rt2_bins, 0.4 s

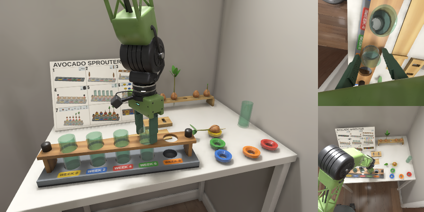R 696 60 95, -1 0 -100, 34 94 -1, 58. Base. Camera 310 -217 402, 79 47 -40, 51 -86 -1

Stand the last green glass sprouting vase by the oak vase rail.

0 148 116 154 128 128 127 112 128 128 128
